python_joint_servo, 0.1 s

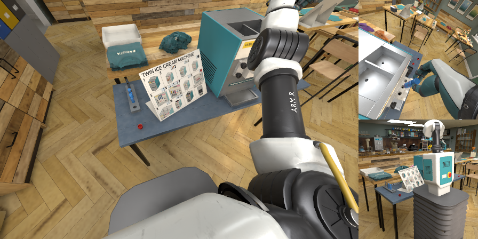R joints 98 33 42 -25 -101 48, 522 -641 1231, 24 1 -97, 1 -100 0, 12, tips 16 33 125, 24 60 126, 6 60 125, -10 43 56, -22 42 51. Torso joints 278. Base. Head -20 52. Camera 106 -32 1363, 51 -21 -84, -34 -94 3
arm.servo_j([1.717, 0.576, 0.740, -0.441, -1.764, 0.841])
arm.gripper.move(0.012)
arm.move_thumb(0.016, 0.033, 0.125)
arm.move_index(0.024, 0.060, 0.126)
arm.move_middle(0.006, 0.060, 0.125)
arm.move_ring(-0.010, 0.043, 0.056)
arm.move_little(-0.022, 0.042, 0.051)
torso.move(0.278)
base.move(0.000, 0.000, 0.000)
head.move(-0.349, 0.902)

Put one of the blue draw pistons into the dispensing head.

arm.servo_j([1.669, 0.587, 0.785, -0.414, -1.773, 0.847])
arm.gripper.move(0.000)
arm.move_thumb(0.018, 0.047, 0.120)
arm.move_index(0.023, 0.051, 0.123)
arm.move_middle(0.006, 0.054, 0.122)
